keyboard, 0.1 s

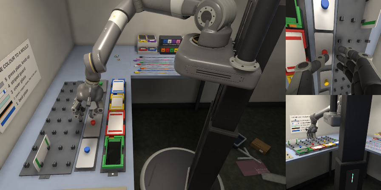R -245 617 673, -25 97 -1, -97 -25 -7, 25, tips 0 -25 176, 30 23 178, 0 23 178, -30 23 178. Base. Camera 712, 2 59 80, 100 -4 0

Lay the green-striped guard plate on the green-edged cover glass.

> a15 r1 s18
